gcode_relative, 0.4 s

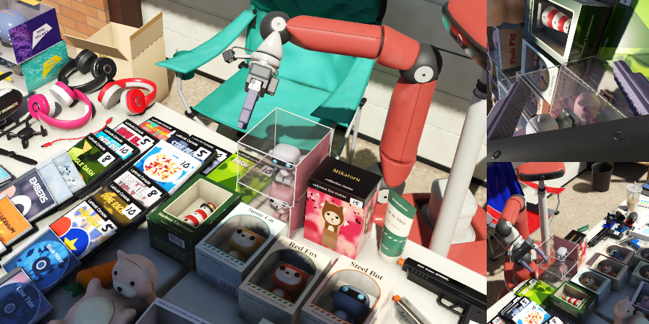R 458 75 937, 44 60 -67, -10 -71 -69, 91. Camera 648 1192 1756, -13 -76 -64, -99 17 0

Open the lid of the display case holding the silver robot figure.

G91 G1 X17.7 Y16.0 Z29.7 A14.1 B-2.7 C6.4 S85.1
